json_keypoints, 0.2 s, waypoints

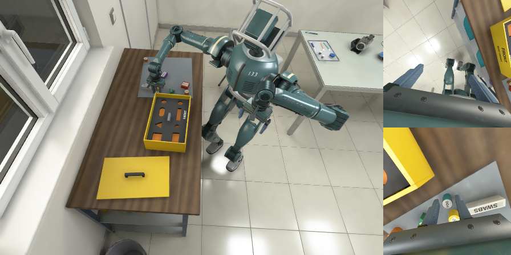R 379 -440 39, 0 0 -100, 46 -89 0, 37. L 348 231 323, 0 0 -100, 0 -100 0, 110. Base. Camera 976 427 1107, -43 -38 -82, -71 71 4
{"right": {"points": [378.7, -439.6, 158.7, 365.3, -414.4, 38.7, 391.8, -465.3, 38.8]}, "left": {"points": [348.3, 230.7, 442.7, 348.4, 165.6, 322.7, 348.3, 295.6, 322.7]}, "base": [0.0, 0.0, 0.000]}

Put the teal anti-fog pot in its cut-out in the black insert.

{"right": {"points": [378.1, -439.0, 157.4, 366.1, -415.7, 37.2, 391.2, -464.0, 37.6]}, "left": {"points": [348.3, 230.8, 442.2, 348.4, 165.8, 322.2, 348.3, 295.8, 322.2]}, "base": [0.3, 0.3, 0.000]}
